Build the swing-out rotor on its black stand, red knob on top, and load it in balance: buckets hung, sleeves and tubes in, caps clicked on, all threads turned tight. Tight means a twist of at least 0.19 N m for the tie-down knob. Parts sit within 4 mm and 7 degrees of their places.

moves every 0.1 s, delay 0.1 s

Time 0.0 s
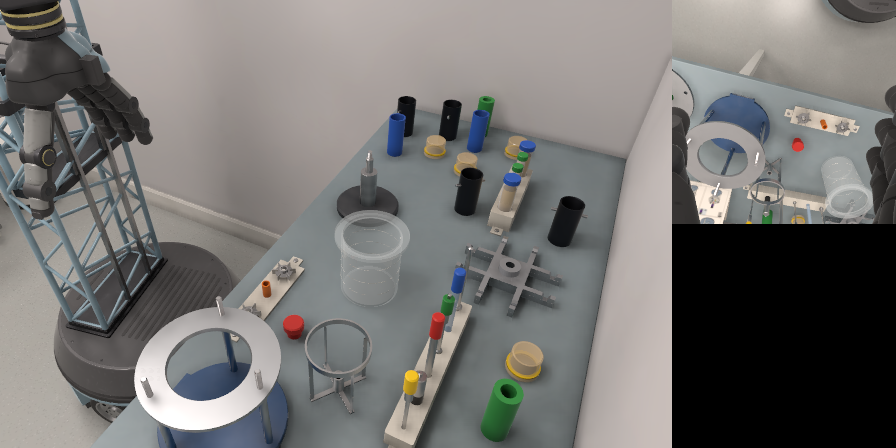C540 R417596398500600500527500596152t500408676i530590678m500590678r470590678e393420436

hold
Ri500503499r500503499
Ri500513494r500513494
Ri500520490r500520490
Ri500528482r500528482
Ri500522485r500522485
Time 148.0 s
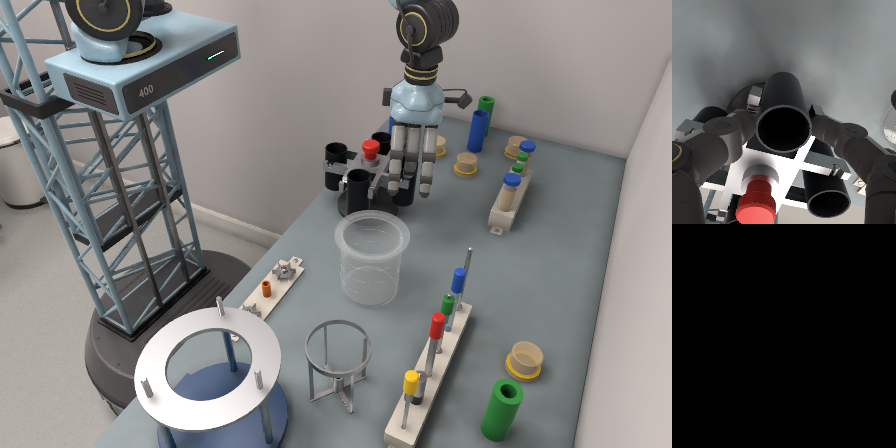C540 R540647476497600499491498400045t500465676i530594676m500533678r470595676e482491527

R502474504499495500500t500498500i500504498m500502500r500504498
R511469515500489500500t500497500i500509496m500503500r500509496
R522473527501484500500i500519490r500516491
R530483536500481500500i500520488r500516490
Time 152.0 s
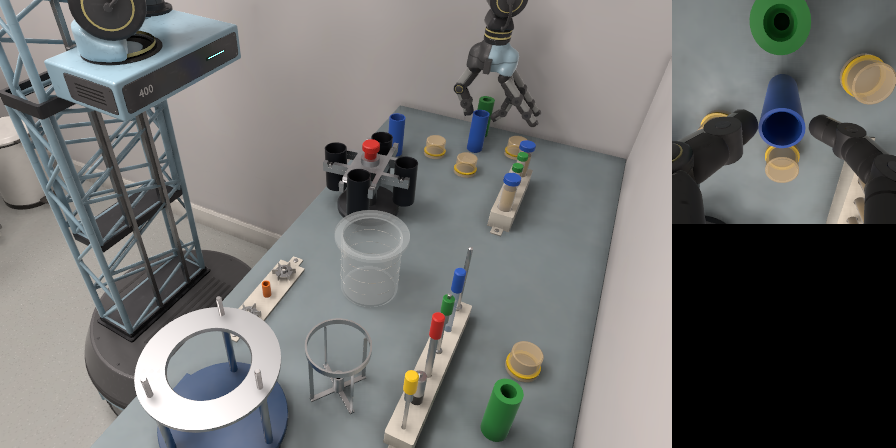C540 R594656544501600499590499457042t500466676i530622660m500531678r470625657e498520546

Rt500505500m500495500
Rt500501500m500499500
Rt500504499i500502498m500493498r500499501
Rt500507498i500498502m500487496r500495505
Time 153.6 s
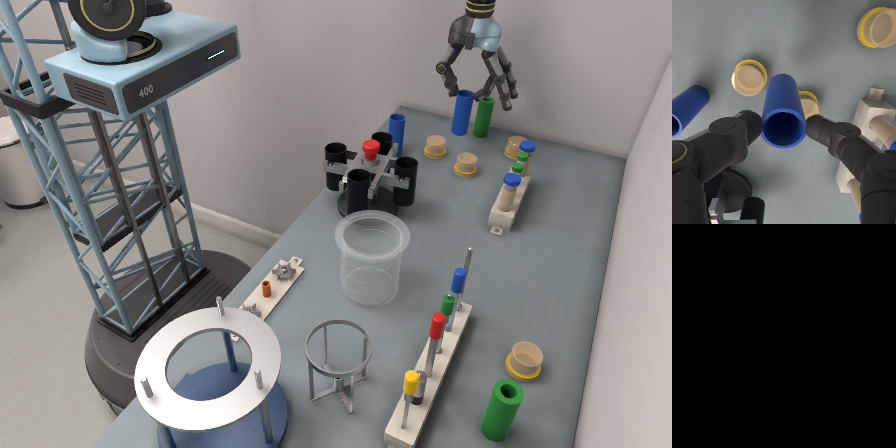C540 R577636533502600500592498460034t500470676i530602673m500527678r470600674e485499541

R457476471500498501500i500495502e470466487
R457476471500498501500
R456477472
R457477470499498501500i500498501r500498500
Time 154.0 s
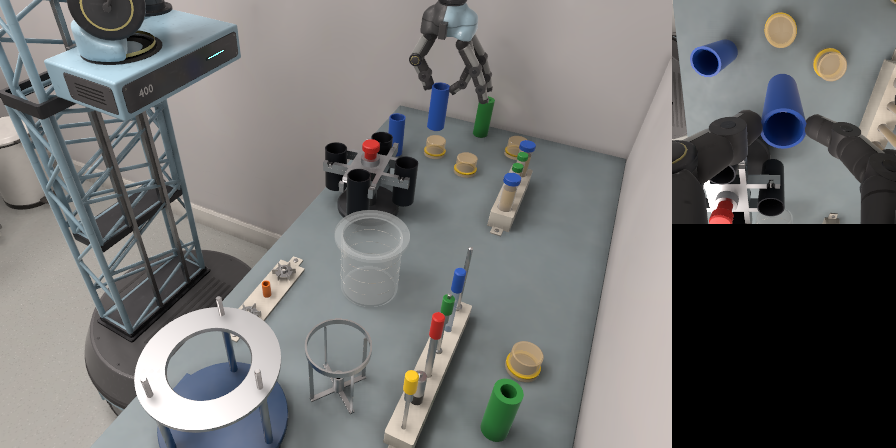C540 R560626522502600500593498462034t500470676i530596675m500527678r470599675e472483535

R457478470
R456479471499498501500
R456482470500498501500r500498501
R457486470
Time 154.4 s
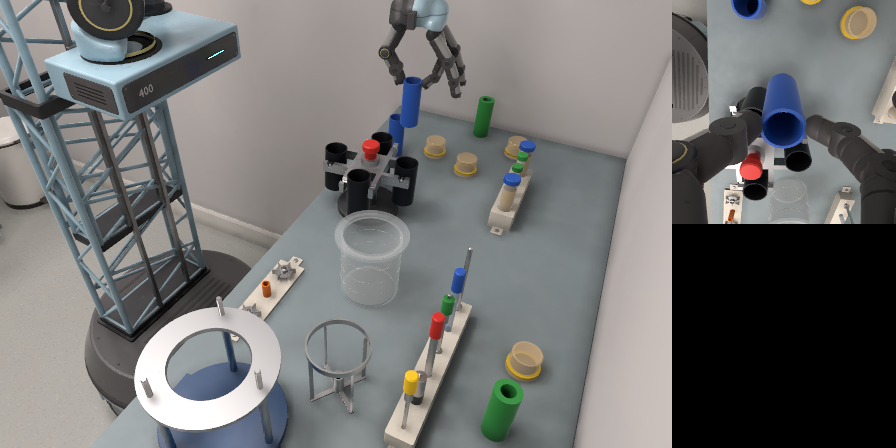C540 R541617510502600499594498465034t500470676i530595676m500527678r470596675e457471528

R465495476500499501500
R475504484
R488507492
hold
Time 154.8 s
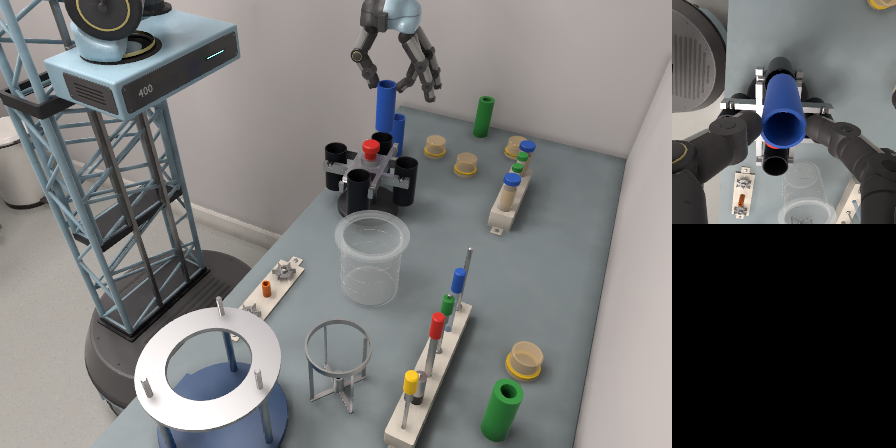C540 R528617501502600499594498466034t500470676i530595676m500527678r470595676e447465521

hold
hold
hold
hold
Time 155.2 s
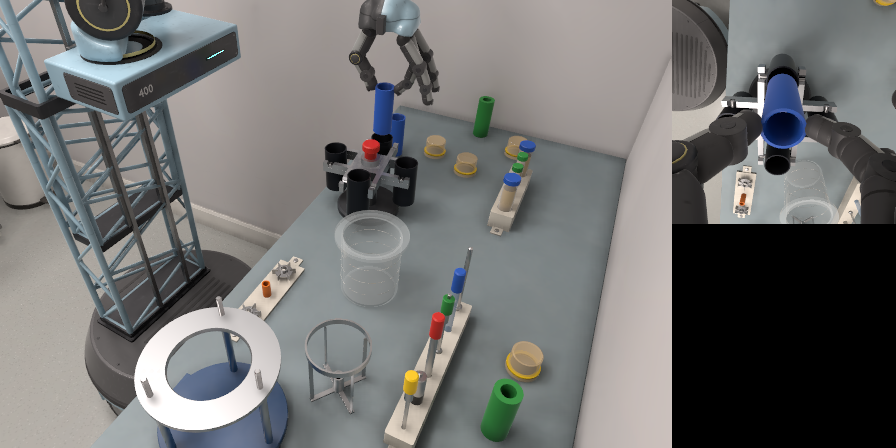C540 R528617501501600499594499466034t500470676i530595676m500527678r470595676e448465522

hold
hold
hold
hold
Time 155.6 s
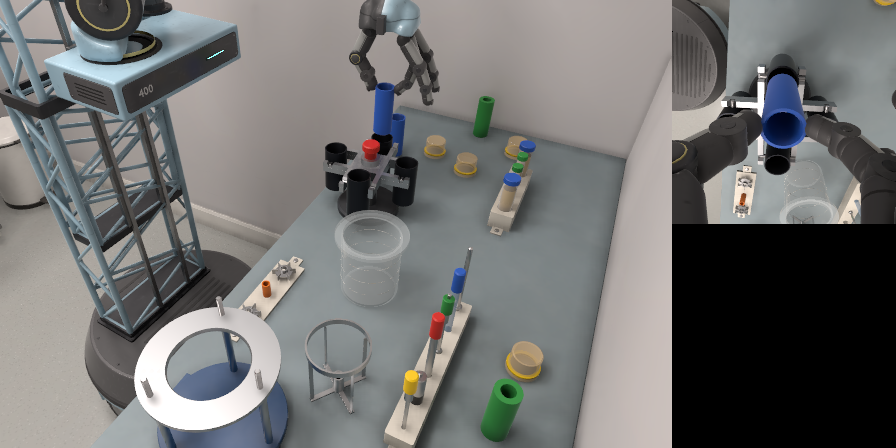C540 R528617501501600499594499466034t500470676i530595676m500527678r470595676e448465522

hold
hold
hold
hold
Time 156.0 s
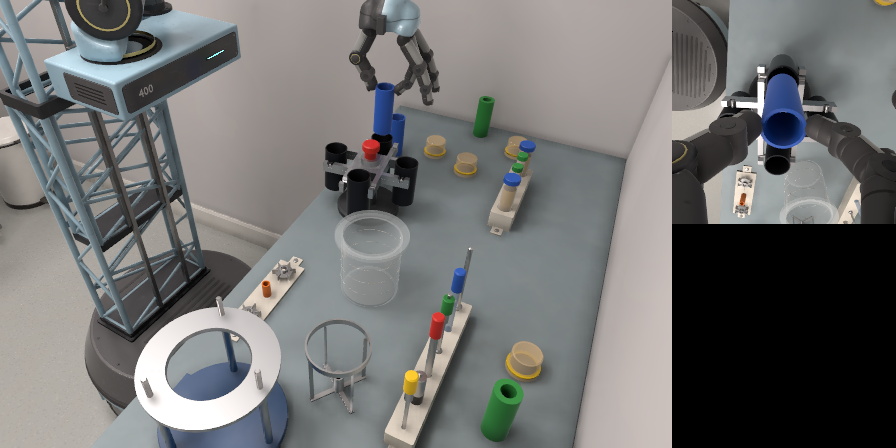C540 R528617501501600499594499466034t500470676i530595676m500527678r470595676e448465522

hold
hold
hold
hold
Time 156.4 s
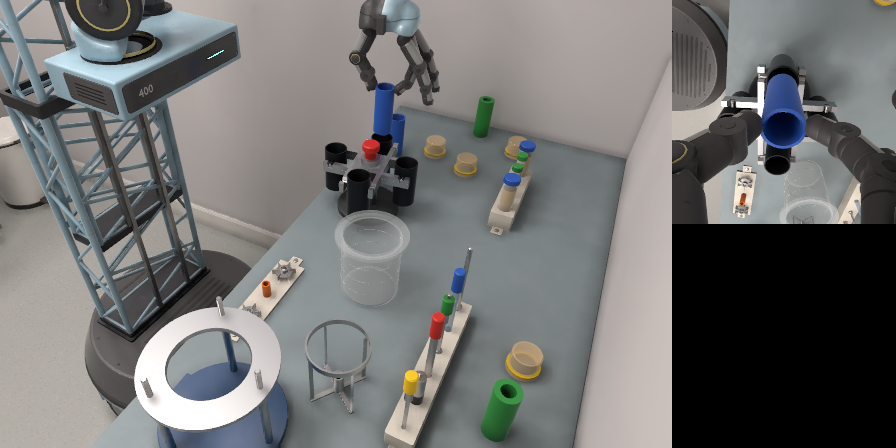C540 R528617501501600499594499466034t500470676i530595676m500527678r470595676e448465522

hold
hold
hold
hold
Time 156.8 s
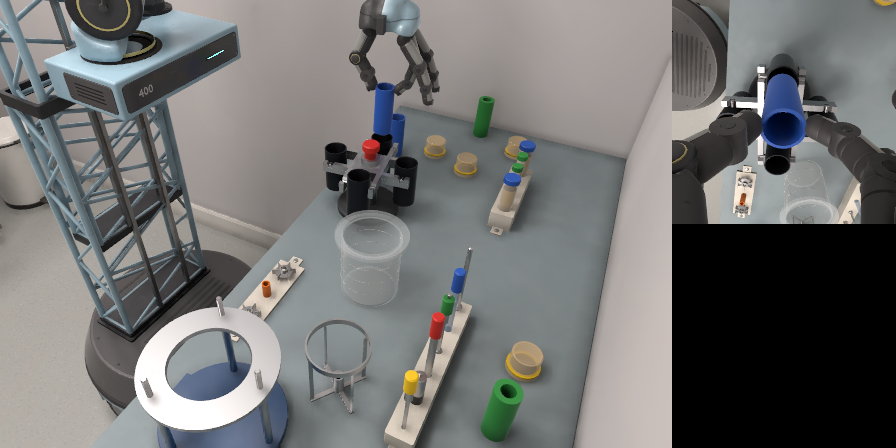C540 R528617501501600499594499466034t500470676i530595676m500527678r470595676e448465522

hold
hold
hold
hold
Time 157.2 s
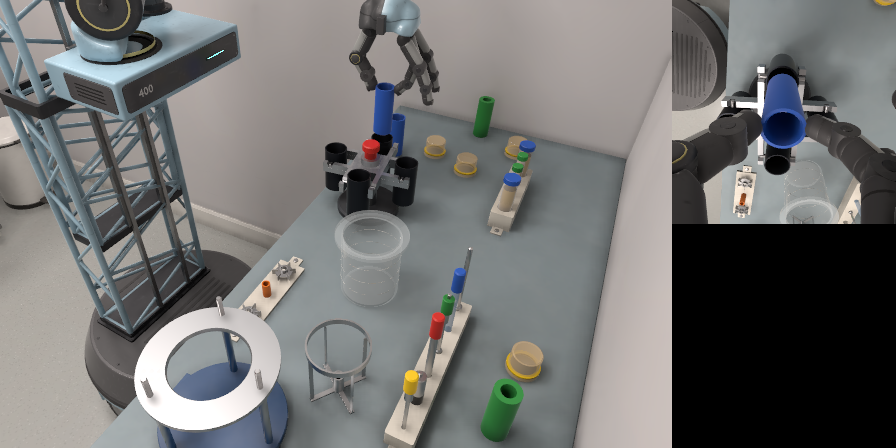C540 R528617501501600499594499466034t500470676i530595676m500527678r470595676e448465522

hold
hold
hold
hold
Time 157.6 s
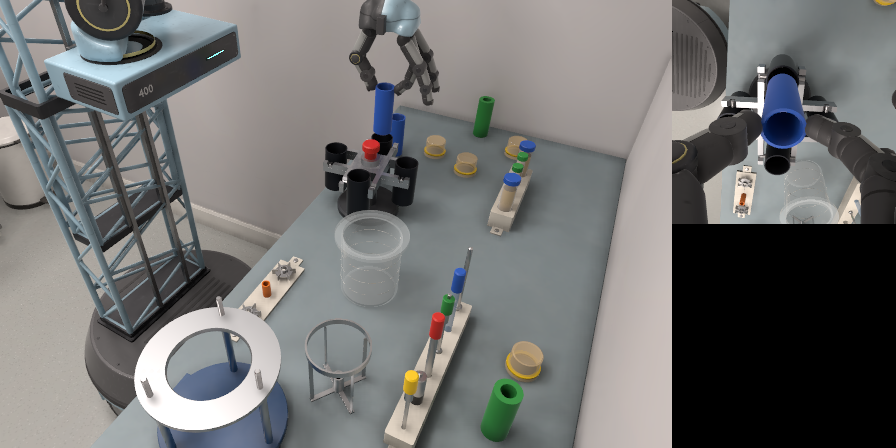C540 R528617501501600499594499466034t500470676i530595676m500527678r470595676e448465522

hold
hold
hold
hold
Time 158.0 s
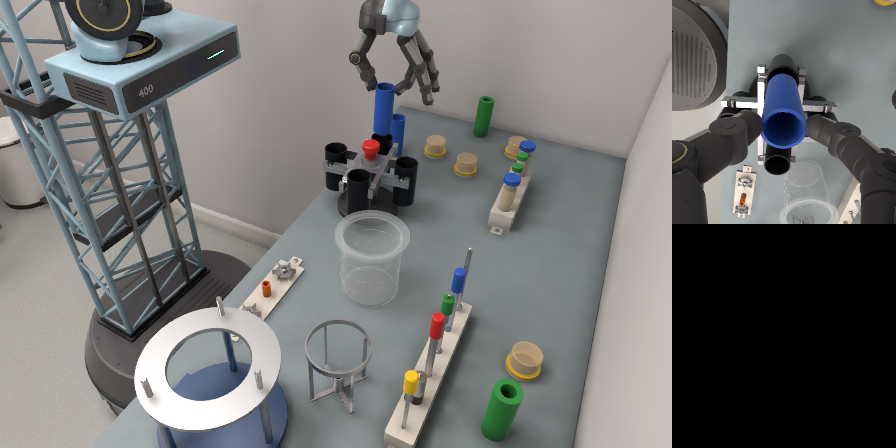C540 R528617501501600499594499466034t500470676i530595676m500527678r470595676e448465522

R500507500
R500513501
R501516501
R501515501
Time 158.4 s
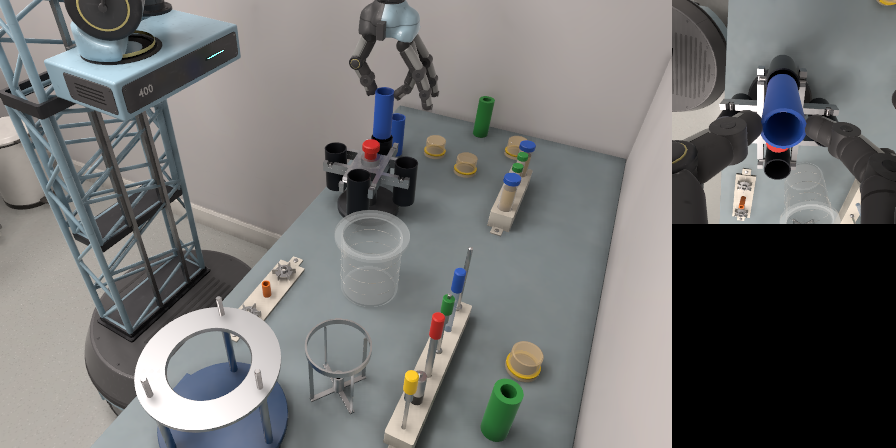C540 R528620501501600499594499466034t500470676i530595676m500527678r470595676e450466522

R499517500e512507504
R499522500
R500529501
R500535500
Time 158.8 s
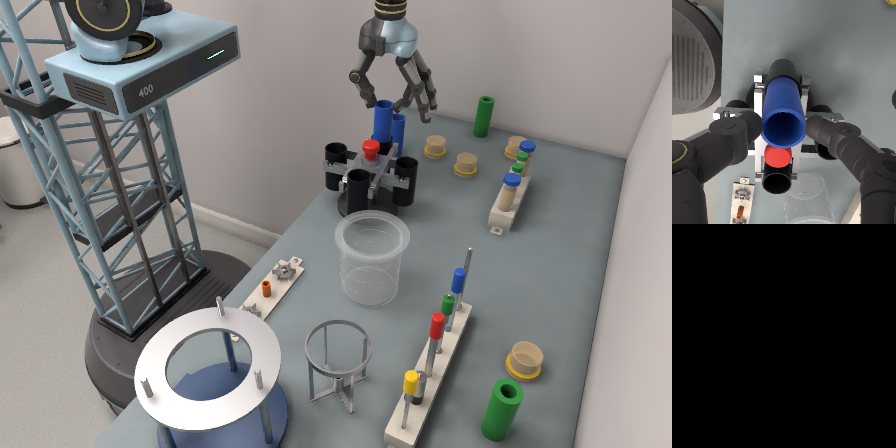C540 R528628501501600499594499466034t500470676i530595676m500527678r470595676e455469523

R500533500
R499527500
R499519500
R500514500
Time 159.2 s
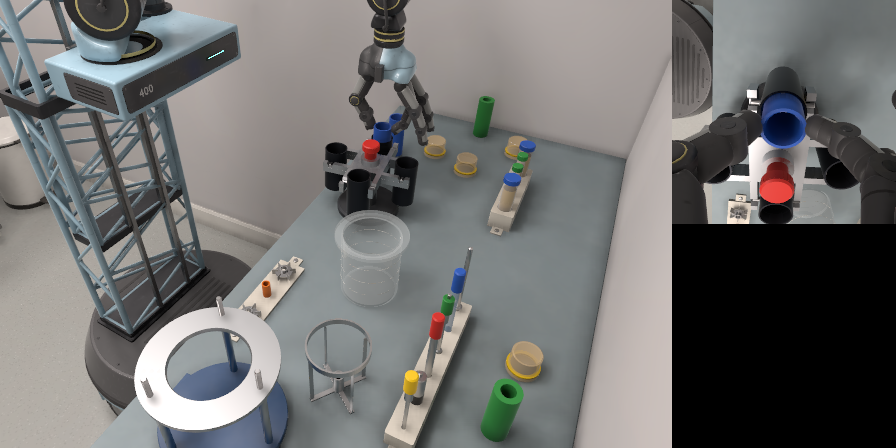C540 R528641501501600499594499466034t500470676i530595676m500527678r470595676e465475522

R500507499
hold
hold
hold
